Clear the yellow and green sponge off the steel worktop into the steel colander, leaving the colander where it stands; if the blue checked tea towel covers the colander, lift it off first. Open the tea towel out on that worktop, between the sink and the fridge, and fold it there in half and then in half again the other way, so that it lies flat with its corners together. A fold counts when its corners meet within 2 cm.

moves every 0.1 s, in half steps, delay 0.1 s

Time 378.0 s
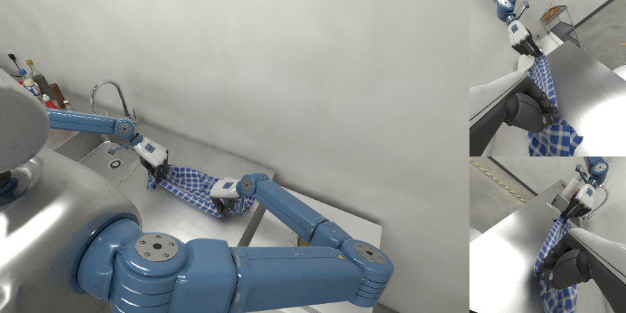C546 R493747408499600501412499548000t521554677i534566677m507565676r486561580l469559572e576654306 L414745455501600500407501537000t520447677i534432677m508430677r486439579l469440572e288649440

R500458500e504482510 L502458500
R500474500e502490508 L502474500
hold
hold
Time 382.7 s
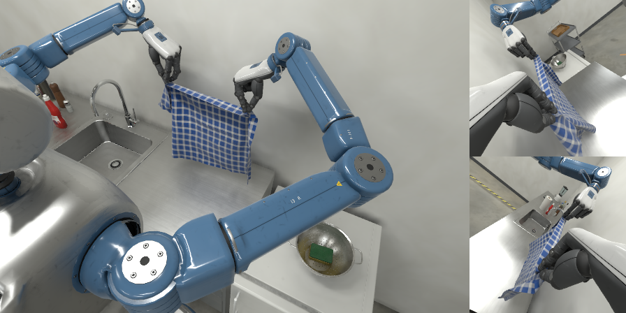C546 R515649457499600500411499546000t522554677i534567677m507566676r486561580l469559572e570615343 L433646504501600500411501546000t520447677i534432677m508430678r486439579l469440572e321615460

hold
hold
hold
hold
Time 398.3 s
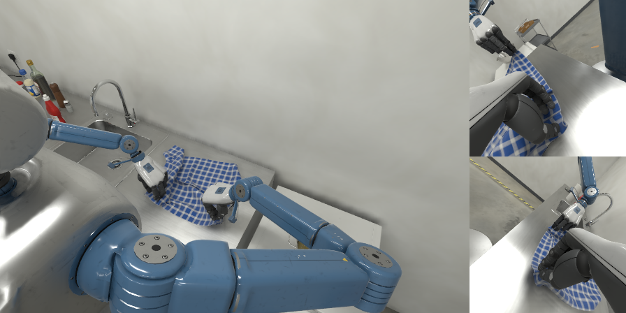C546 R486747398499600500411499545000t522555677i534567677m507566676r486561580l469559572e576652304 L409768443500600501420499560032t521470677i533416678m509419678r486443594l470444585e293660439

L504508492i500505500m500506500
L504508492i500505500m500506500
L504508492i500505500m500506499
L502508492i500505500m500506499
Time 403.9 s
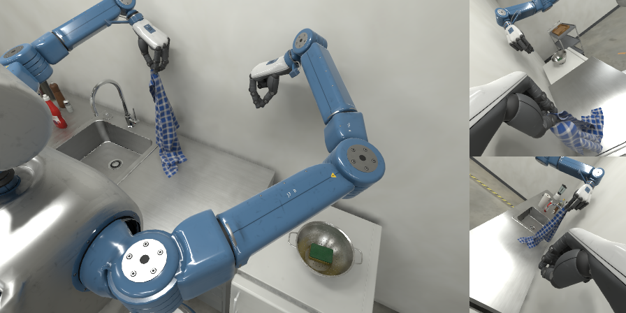C546 R530650465499600500411499545000t522561674i535572678m507570676r486561578l468560571e567613348 L418647526501600499411502545000t523450675i534434677m508437674r486439579l469440572e324614461

Rt500495500r500499504l501499504e491502514 L502496500
Rr500498506l502498506
Rt501510496i498494497m500495497r500498506l501498505
Rt502523491i497488495m500489494r500499502l501499502
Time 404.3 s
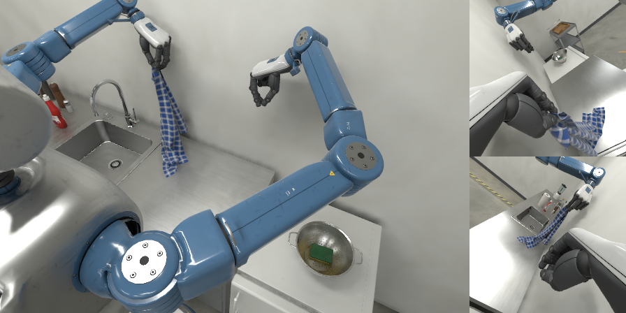C546 R530649466499600500411499545000t522557674i534574678m507573678r486560582l469558575e567613349 L418646527501600500411501545000t523450675i534434677m508437674r486439579l469440572e327613461

Rt503528488i496486493m499486492r500501499l500500499
R502500498t502519493i497490496m500492496r500501496l500501497
R502500498t501510496i498494498m501496498 L502498496
Rt500501499i499497499m502502501r499501496l500501497
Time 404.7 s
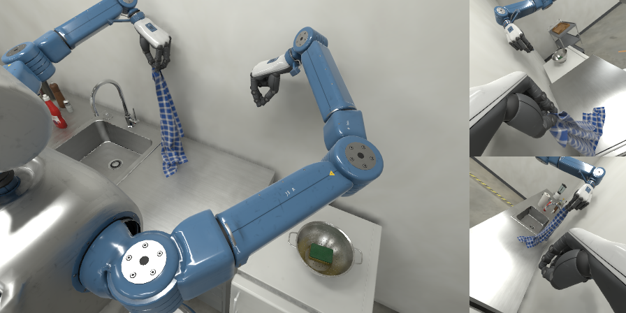C546 R531650466499600500411499545000t522563673i534573678m506568675r486560581l469558574e566613349 L418647527501600500411501545000t523450675i534434677m508437674r486439579l469440572e327613461

Rt499494501i500501500m501505502r499501497l500501497
Rt499494501i500501500r499501498l501501499
Rm500504502r500500502l501499502
Rt499497501r500499505l501498504
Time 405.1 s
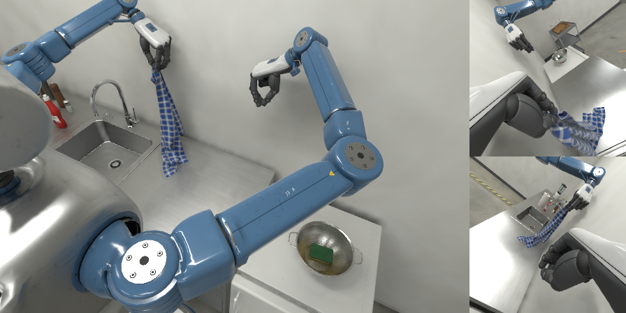C546 R531649466499600500411499545000t522557674i535574678m508573677r486561579l469559572e566613349 L419647527501600500411501545000t523450675i534434677m508437674r486439579l469440572e327613462

Rt499492502i500501501m500502501r501496515l501496513
Rt499496502m501501501
hold
Rt500501501i499499500r499500502
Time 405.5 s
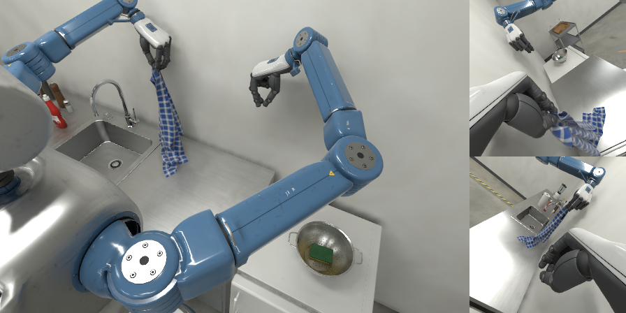C546 R531650466499600500411499545002t521552676i535575679m508575679r487557594l469555584e566613349 L419647527501600500411501545000t523450675i534434677m508437674r486439579l469440572e327613462

Rt500503500m500499499
Rt500503500
Rt500504500i500499499
Rt500503500i500499499m501499500
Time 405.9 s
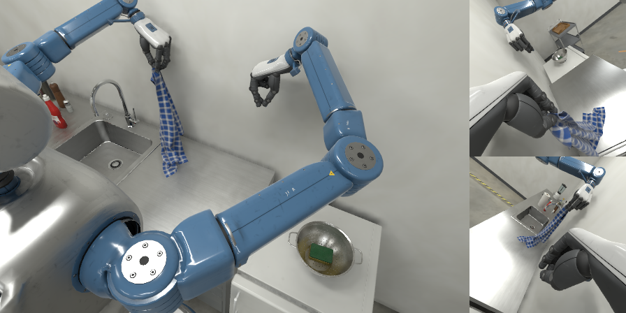C546 R531649466499600500411499545000t521555676i534574679m508574678r486557594l469555585e566613349 L419647527501600500411501545000t523450675i534434677m508437674r486439579l469440572e327613462

Rt500504500
Rt501502499i499498499m500499499
Rt502514495i498492497m499493496r500501497l501501497
Rt503526489i496487495m499487493r500500496l501501496
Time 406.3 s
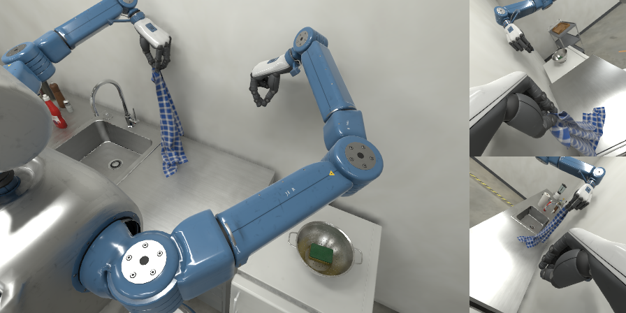C546 R531650466499600500411499545000t521558676i533573678m509573677r486557594l469555585e566613349 L419647527501600500411501545000t523450675i534434677m508437674r486439579l469440572e327613462

Rt503527489i497487495r500500496l502501496
Rt502518493i498491496m499492496r500500496l501501496
Rt501510496i499495498m498496498r500501496l501501496
Rt500502499i500499500m499500500r500501496
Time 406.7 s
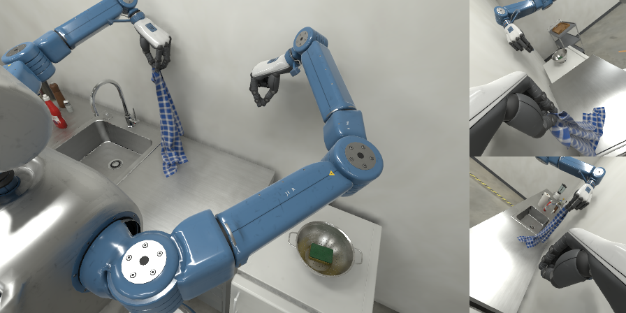C546 R531650466499600500411499545000t521560675i534571677m509571677r486557588l470557579e566613349 L419647527501600500411501545000t523450675i534434677m508437674r486439579l469440572e327613462

Rt500498500i500501501m500502501r500501496l500501497
Ri500501500r500501496l500501497
Rr500502498
Rr500501500l500499500
